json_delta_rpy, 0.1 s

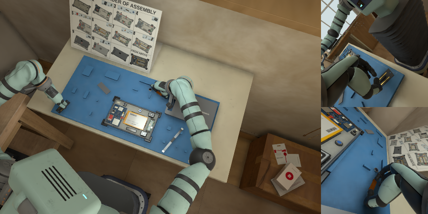R 631 -66 6, 0 0 -100, 29 96 0, 16, tips 14 19 91, 14 60 91, 5 36 62. L 408 311 28, 0 0 -100, 27 96 0, 0, tips 15 -31 91, 16 -48 92, 5 -37 62. Base. Camera 197 -206 996, 35 10 -93, 36 -93 3

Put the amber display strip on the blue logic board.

{"right": {"grip": 0.17, "thumb": {"thumb_x": 0.0, "thumb_y": 3.0, "thumb_z": -0.8}, "index": {"index_x": 0.0, "index_y": -2.2, "index_z": -0.7}, "middle": {"middle_x": 0.0, "middle_y": 0.0, "middle_z": -1.1}}}
